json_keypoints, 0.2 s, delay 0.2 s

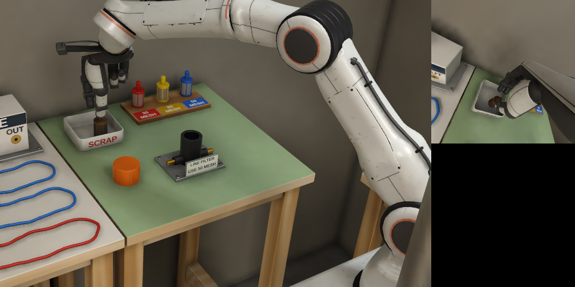R 785 258 88, -1 0 -100, 97 -24 -1, 30, tips 21 42 176, 34 91 178, 9 95 178, -14 57 93, -31 56 85. Camera -466 824 873, 68 -49 -54, -54 -84 8
{"arm": {"points": [785.5, 258.0, 207.7, 760.4, 263.5, 87.9, 808.7, 251.8, 87.5], "thumb": [21.2, 41.8, 176.2], "index": [33.8, 90.8, 178.1], "middle": [9.4, 95.0, 178.4], "ring": [-13.7, 56.8, 93.3], "little": [-30.5, 55.6, 84.8]}}

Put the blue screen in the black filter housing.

{"arm": {"points": [802.1, 197.8, 243.0, 779.4, 206.8, 123.2, 823.1, 188.1, 122.9], "thumb": [21.3, 41.9, 176.2], "index": [34.5, 91.5, 177.8], "middle": [9.1, 90.7, 178.2], "ring": [-13.8, 56.9, 93.4], "little": [-30.2, 55.7, 85.0]}}
